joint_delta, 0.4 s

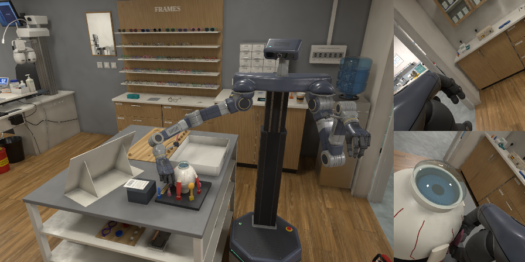R joints 77 70 -80 43 106 -74 -81, 461 -558 929, 0 1 -100, 79 62 1, 9, tips 15 32 124, 24 54 125, 6 58 125, -10 42 59, -21 41 54. L joints 23 36 -9 130 13 -105 4, 476 266 1171, 39 1 -92, -92 -10 -39, 39, tips 15 -20 124, 24 -74 125, 6 -73 125, -10 -40 66, -22 -39 59. Torso joints 657. Base. Camera 1564 -200 1688, -91 -17 -38, -18 98 -2

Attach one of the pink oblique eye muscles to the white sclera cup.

R496490501488496505488491t500505499i500499500m500496498r500500500l500500500 L500500500500500500500501t500500500i500500500m500499500r500500500l500499500 B500500500
